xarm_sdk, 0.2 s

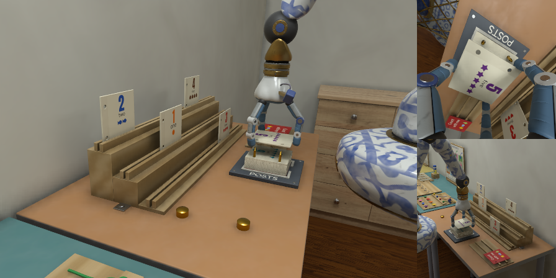R 386 -12 83, -1 0 -100, 100 0 -1, 112, tips 0 -65 148, 56 30 147, -56 31 147. Base. Camera 277 701 301, 34 -89 -31, -93 -37 5
arm.set_servo_cartesian([385.7, -12.2, 83.1, -179.4, 0.0, 90.1])
arm.set_gripper_position(670)
arm.move_thumb(0.0, -64.7, 147.8)
arm.move_index(55.6, 30.5, 147.0)
arm.move_middle(-56.1, 30.9, 147.0)
base.move(0.0, 0.0, 0.0)

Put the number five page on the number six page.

arm.set_servo_cartesian([385.4, -1.7, 74.8, -179.3, 0.0, 90.1])
arm.set_gripper_position(581)
arm.move_thumb(0.0, -62.9, 148.0)
arm.move_index(46.7, 28.3, 147.8)
arm.move_middle(-47.1, 28.9, 148.0)
base.move(0.0, -0.2, 0.0)
